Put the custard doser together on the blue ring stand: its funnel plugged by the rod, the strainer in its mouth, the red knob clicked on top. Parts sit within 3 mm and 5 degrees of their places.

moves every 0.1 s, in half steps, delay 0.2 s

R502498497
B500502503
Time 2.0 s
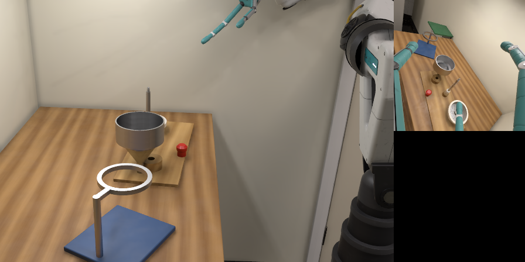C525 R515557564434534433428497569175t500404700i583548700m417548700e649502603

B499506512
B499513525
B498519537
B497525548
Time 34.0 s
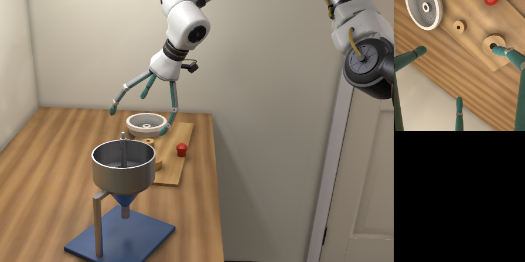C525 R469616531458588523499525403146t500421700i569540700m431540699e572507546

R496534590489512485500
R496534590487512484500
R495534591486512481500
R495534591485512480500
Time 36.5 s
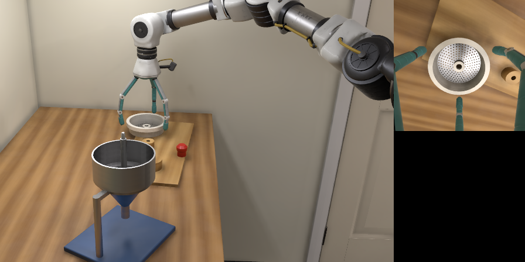C525 R469642580500600500482500402146t500421700i569540700m431540699e552543553

Rt500502500i498499500m503498500
Rt500504500i497498500m505497500
Ri497498500m505497500
Rt500504500i496498500m505497500
Rt500504500i496498500m505497500
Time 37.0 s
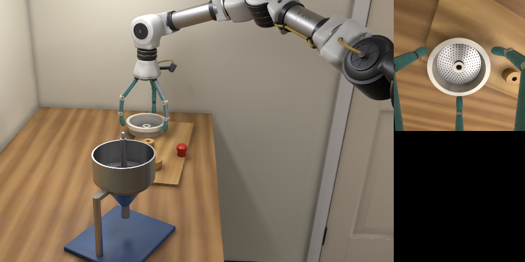C525 R469643580500600500482500402139t500424700i566538700m435538699e552543553

Rt500504500i496498500m505497500
Rt500504500i496498500m501499501
Rt500504500i496498500
Rt500504500i496498500m499501500
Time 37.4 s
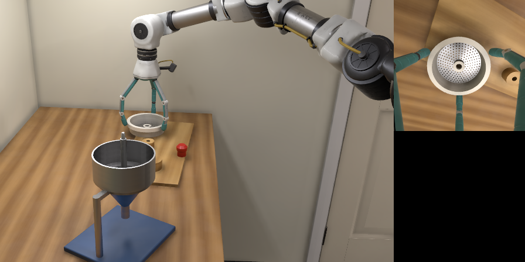C525 R469643580500600500482500402128t500429700i562536700m440534699e552543553

Rt500499500i496497500
Rt500503500m504498500
Rt500511500i488492501m513492501
Rt500518500i480488500m521488500
Rt500519500i478487500m522487500
Ri478486500m521486500
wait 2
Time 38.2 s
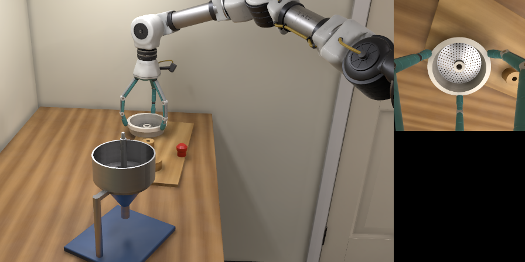C525 R469643580500600500482500402121t500434699i557534700m442535700e552543553

R504476498
R503456495
R504430476500498500500
R505418450500494500500e514474500
R506412424500490500500
R506412407500488500500
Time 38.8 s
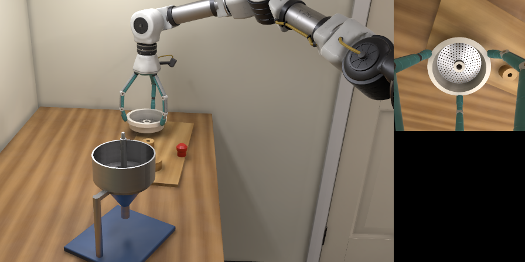C525 R469637579500600500482500402121t500433699i557534700m441535700e553540553

R505416397500490500500
R506418392500490500500
R505422390498490499500
R507424388498490499500
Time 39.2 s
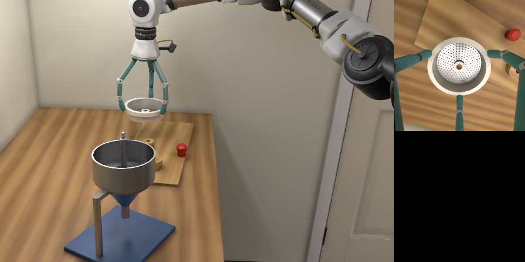C525 R469622565500600501489501401121t500434699i557534700m442535700e558531553

R505426387497490501500
R507428388499490502500e494480488
R506428385497490501500e487486487
R506430385498490499500e480486484
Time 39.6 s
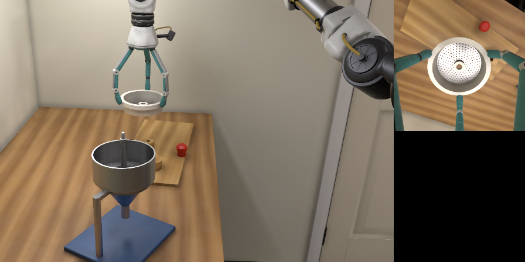C525 R470610545500600501494501400121t500434699i557534700m442535700e559524551

R506430385498490499500e476482479
R507432384500490500500i479485500m520485501e471480475
R507432384500490500500
R506434382498490499500
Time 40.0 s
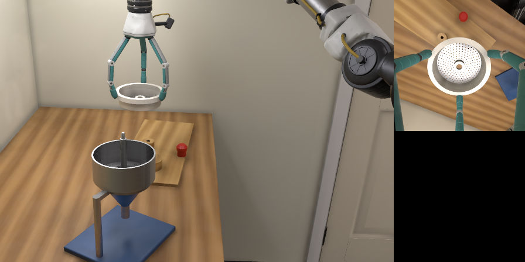C525 R470598525500600501501501400121t500434699i557534700m442535700e558519547

R506436382498490499500
R506436382497490501500
R507436381497488501500
R508440382497488501500
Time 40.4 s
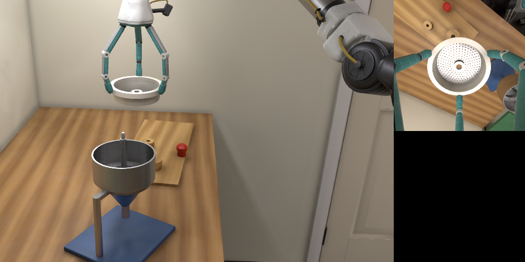C525 R471586505501600501507501400121t500433699i557534700m441534700e553513541

R508448394500488500500
R506458410500490500500
R504472430499492502500
R505484450497492501500
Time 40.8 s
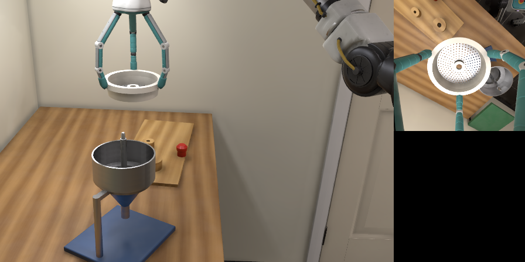C525 R471576485501600501513501401121t500433699i557534700m441534700e548505531

R505492472
hold
R502496497
hold
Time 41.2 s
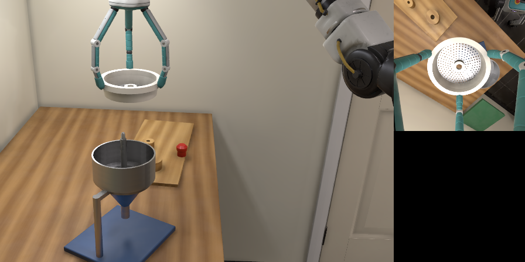C525 R472573475500600501518501402121t500433699i557534700m441534700e546501526

hold
R504498491
R505498479
R505498465
R505498455
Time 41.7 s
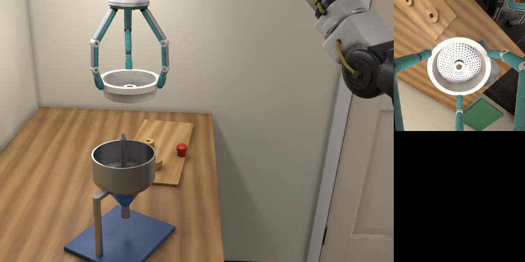C525 R472573474500600500519500402121t500433699i557534700m441534700e545501525

R504498449
R504498445499500502500
R504498445
R505498443
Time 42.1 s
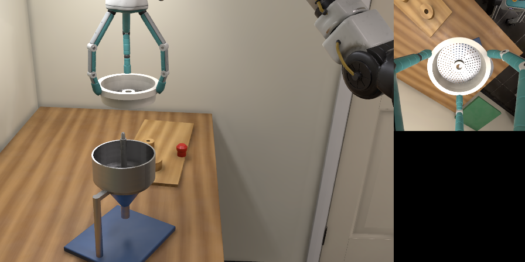C525 R472573466500600500519500402121t500433699i557534700m441534700e544499521

R504498442
R504500442
R504508445e477502470
R504520452e471516482
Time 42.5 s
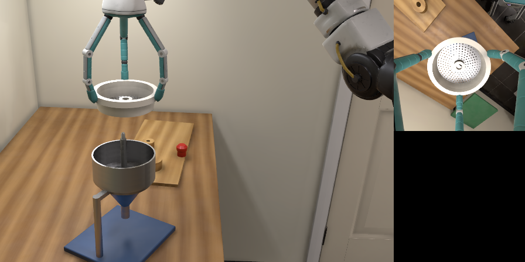C525 R472574456500600500518500402121t500433699i557534700m441534700e541496515

R504532466e468530500
R502544482e472534510
R505550493
R504554498i480484500m520485500
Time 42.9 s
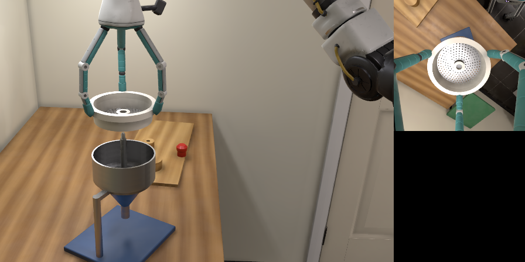C525 R472578448500600500518500402121t500433699i557534700m441534700e537497510

R504554498
R503554499
R504552501
R503550499
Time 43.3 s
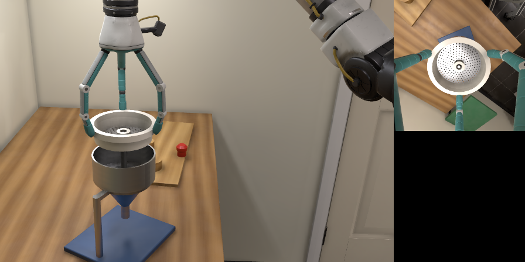C525 R472588448500600500518500402121t500433699i557533700m441534700e534501512

R506544499
R503536499
R503524499
R503516499
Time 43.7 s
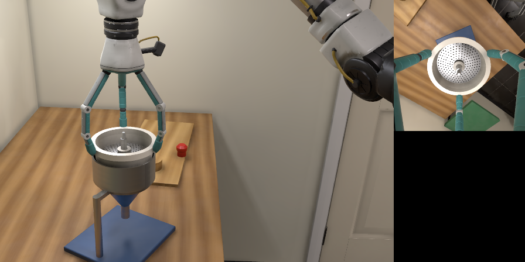C525 R472597448500600500518500402121t500433699i557533700m441534700e532503512

R503508499
hold
hold
Rt500513501i484489500m514489500
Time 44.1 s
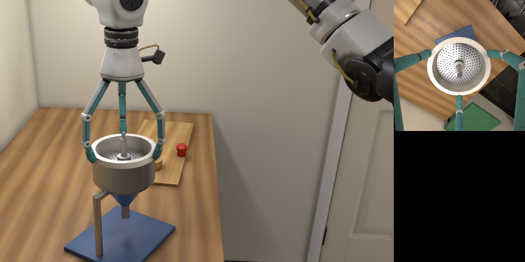C525 R472600448500600500518500402121t500433699i557533700m441534700e531504512

Rt500504500i495496500m505496500
Rt500499500i501500500m499500500
Rt500499500i501501500m499501500
Rt500499500i501501500m499501500
Rt500498500i502501500m498501500
Rt500494500i505502500m495502500
Ri505502500
Rm498501500
hold
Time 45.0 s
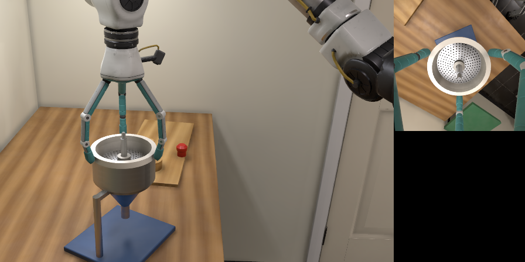C525 R472600448500600500518500402131t500428699i561536700m437536700e531504512

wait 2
R503476499
R504456501501500503500t500504501i498499500m502499500
R508438503499502512500t500510501i493496500m507496500e522488518
R512438508500502522500t500512500i490494500m510494500
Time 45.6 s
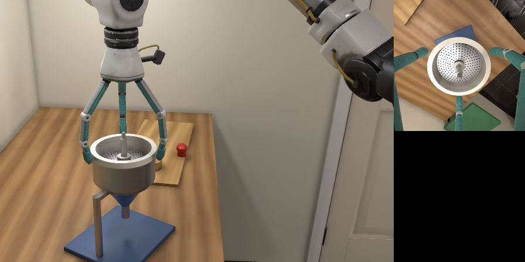C525 R472600448500600500518500402137t500425699i564537700m435537700e531504512

R517448521499502533500t500511500i489494500m510494500
R523460538499504540500t500511500i489494500m510494500
R531476558501506544500t500512500i489494500m510494500
R534492577503506546500t500511500i490494500m510494500
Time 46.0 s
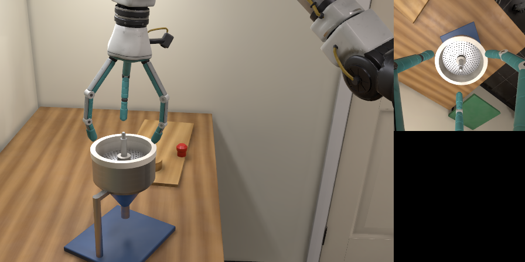C525 R472590449489599500517501402112t500438700i554531699m445531700e538501517

R541508596505506542500t500512500i490494500m510494500
R543522610506506538500t500510500i491495500m510494500
R545532618507508532500t500504499m506497499
R544540620509510523500t500502500i499499500m501500500
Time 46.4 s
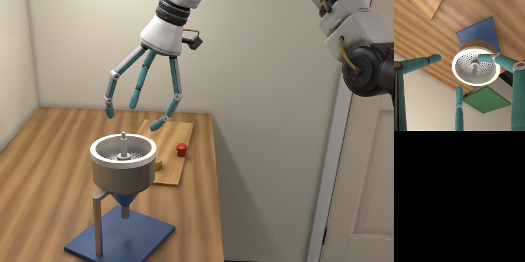C525 R476587462463593501513506401081t500454700i540523699m458524700e554501532

R540544618511510512500t500502500i498499500m502499500
R539546617511512505500t500509499i490495498m510494499
R539550617512512501500t500501500i499500500m502499500
R539552617511514498500
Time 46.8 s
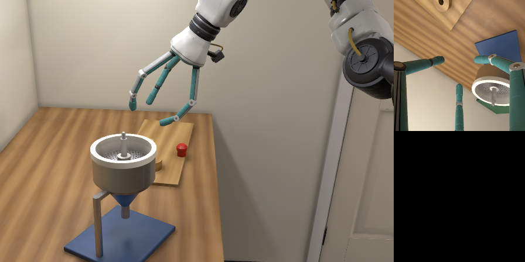C525 R482594483448585506507511401069t500460700i535520699m464521699e573506545

R537556615512514494500e552512519
R534558613510514492500e542526524
R533564610508514491500t500499500e532526520
R534566609508514491500
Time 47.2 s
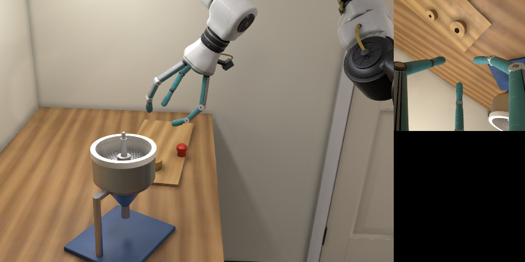C525 R488603505449585515500518402065t500461700i534520699m466519699e585506549

R534570606509516494500
R532574602509514497500
R528572587507512500500
R524566567508510503500
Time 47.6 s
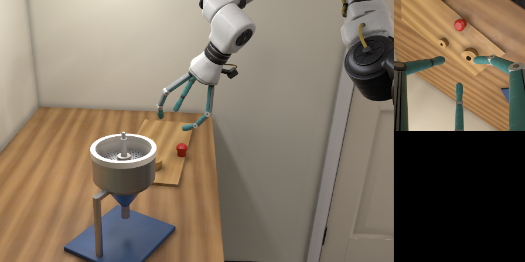C525 R494615525455586523493522403066t500461699i534520699m466520699e591509551

R517554543507508505500
R510542524505506503500
R506524512503504502500
R505510503
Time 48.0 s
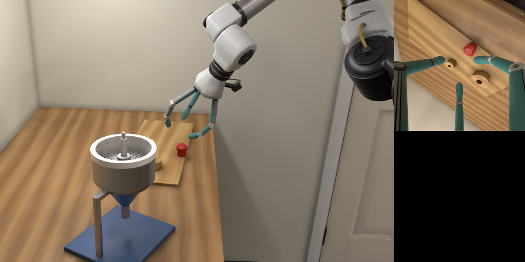C525 R498628538456585530486526404066t500461699i534520699m466520699e591511553

hold
R502498497
hold
R501500498t500503500i498498500m502499500
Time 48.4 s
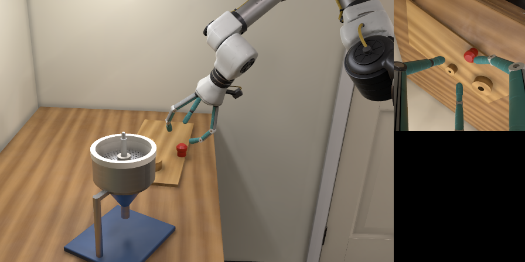C525 R498631540456584531484527405066t500461699i534520699m466520699e590513554

R504508498t500505500i496497500m504498500
R507520497t500505500m504498500
R507534497t500505500i496498500m504498500
R507544497t500505500i496498500m504497500
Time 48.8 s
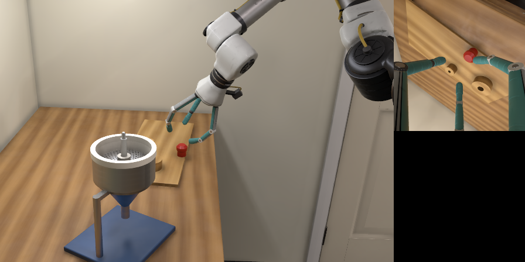C525 R498632540456584532484527405061t500464700i532518699m468519699e589514554

R504546498t500501500i498499500m501499500
R503540499t500506499i493496499m507496499
R501530498t500501500i498499500m502499500
R503520499t500504499i496498499m504498499
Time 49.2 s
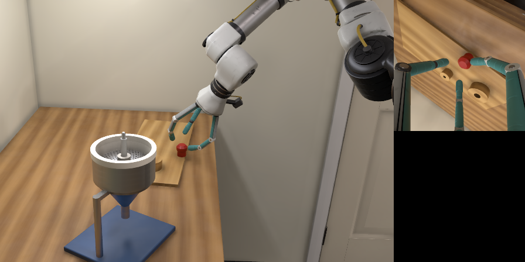C525 R499639540456584531484527405050t500469700i528516700m472516699e586518556

Rt500498500i502501500m498501500
R503502499m498501501
Rt500498501i502501501m498501501
Rt500502501i498499501m502499501
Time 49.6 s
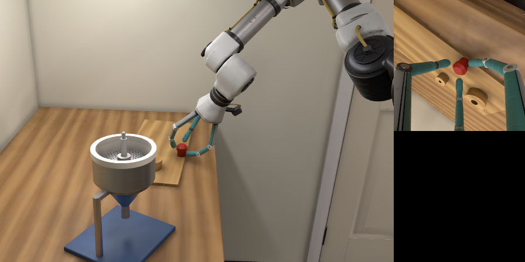C525 R499643540456584531484527405042t500472699i524514699m476514699e583521557

Rt500504500i496498500m505497500
Rt500505500i495497500m505497500
Rt500505500i495497500m505497500
Rt500505500i496497500m505497500
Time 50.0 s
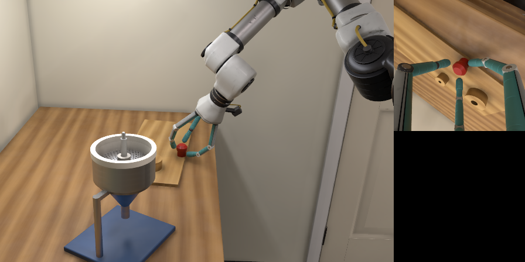C525 R499644540456584532484527405040t500474700i523513700m478513700e583521557

Rt500505500i495497500m505497500
Rt500505500i495497500m505497500
Rt500501500i499500500m501500500
Rt500504498i494497497m507496497
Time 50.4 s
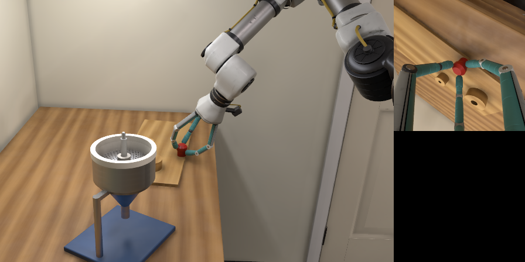C525 R499644540456584532484527405028t500480700i518510700m482510700e583521557

Rt500508497i488494495m512493495
Rt500510497i486492495m515492495
Rm514493495
hold
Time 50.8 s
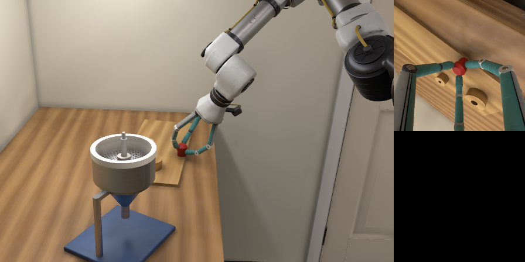C525 R499644540456584532484527405025t500481699i517510699m484509699e583521557

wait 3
R501498498
hold
hold
R501478498500498500500
R502456494500496500500
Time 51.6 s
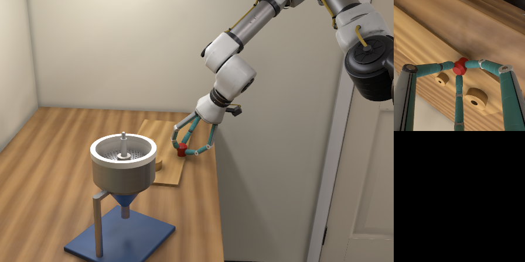C525 R499644540456584532484527405025t500481699i517509699m484509699e583521557

R495432475500490500500
R490420452500482500500
R482414427500476500500t500506498i490495497m509496497e515464481
R479414410499474502500e505470482
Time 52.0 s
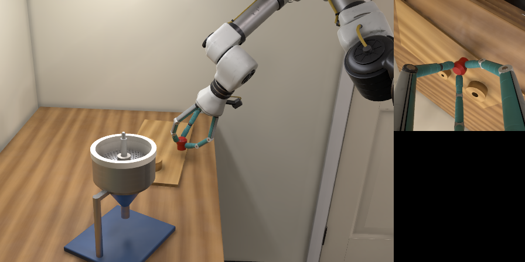C525 R498636537455584530488528405025t500481699i517509699m484509699e586518556

R476416401499476502500
R474418397499476502500
R472420396500476500500
R472424396500476500500
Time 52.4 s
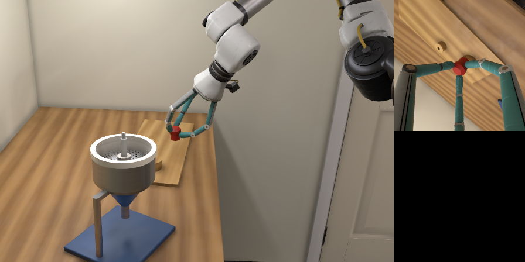C525 R494621522451584523502527404025t500481699i517510699m484509699e588512553

R472426393500476500500
R472426393499476502500
R473426391499476502500
R473428391499476502500
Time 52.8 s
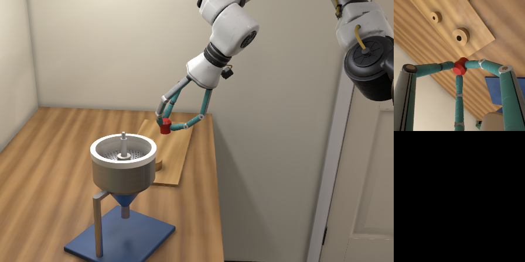C525 R488608503448584516516528405025t500481699i517510699m484509699e582512552

R471430390500476500500
R471430390500474500500e426512481
R472432389500474500500e424506472
R472432389499474502500e429498466
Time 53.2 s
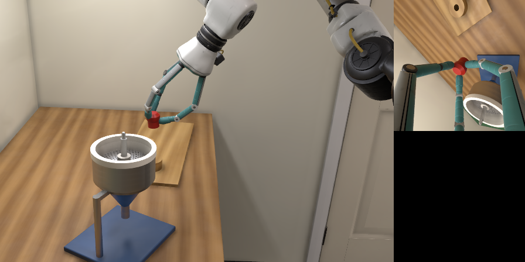C525 R483596483446584508529528408025t500481699i517510699m484509699e571514550

R471432388499474502500e432488458
R469436389499474502500t500507499i489493497m510495497e441476452
R474444400499474502500t500508498i488492496m512494496e452474453
R478454415497476501500t500509497i486492495m513494495
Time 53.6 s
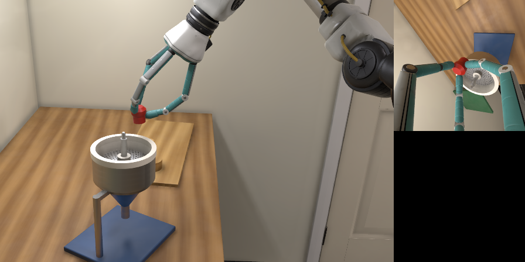C525 R477585464446584500543528414025t500481699i517510699m484509699e557512543

R484470438497480501500m513494496
R491484460497484501500t500507498i488493496m510495497
R498494479499488502500t500505499i490494497m508496498
hold
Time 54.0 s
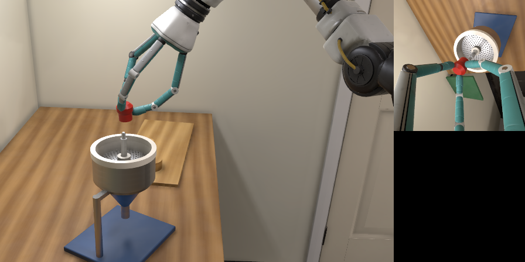C525 R473578449447584493554528421024t500482699i517509699m485509699e550506534

R502496497
R503496499499500502500
hold
hold
hold
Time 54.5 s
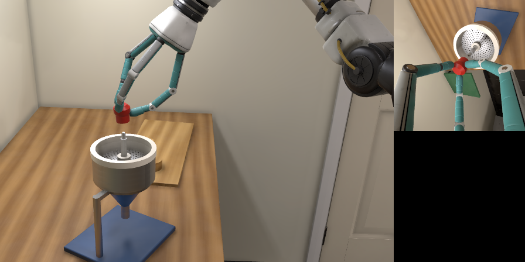C525 R472578447447584490557528423025t500481699i517509699m484509699e549507534

hold
R504500498
R504504501499500502500
R504508501498500503500
R506510502497500505500
